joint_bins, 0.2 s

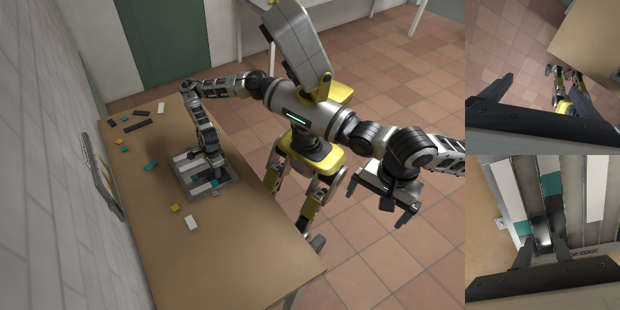R joints 63 62 -77 131 74 -90 84, 320 -220 42, -1 0 -100, -30 -95 0, 38. L joints 170 67 -132 107 -54 115 -143, 301 349 377, 0 0 -100, 0 -100 0, 110. Torso joints 413. Base. Camera 757 369 975, -44 -48 -75, -69 72 -5

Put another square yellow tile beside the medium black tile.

135 124 133 118 136 123 114 98 128 128 128 128 128 128 128 255 128 128 128 128
